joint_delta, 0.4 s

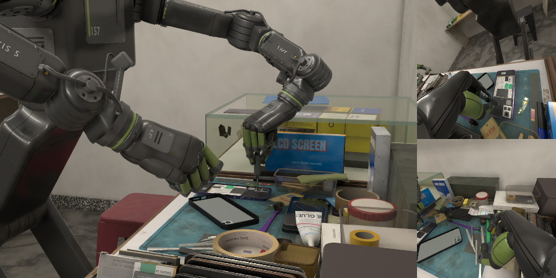R joints 105 86 -145 124 31 -6 92, 370 -243 135, 0 65 -76, 100 0 0, 16, tips 17 25 107, 17 69 108, 6 44 74, -10 40 66, -21 39 59. L joints 75 24 -98 73 -59 82 79, 410 87 89, -8 4 -100, 81 58 -5, 2, tips 17 -34 124, 16 -56 126, 6 -45 62, -10 -44 55, -20 -38 54. Torso joints 450. Base. Camera 609 -901 349, -29 93 -21, 95 30 -1

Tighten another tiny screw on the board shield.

R500500500500500500500501t500499500i500501500m500500499l500500500 L495498498495497497496498t501482494i504519492r500500500l501500500 B500500500
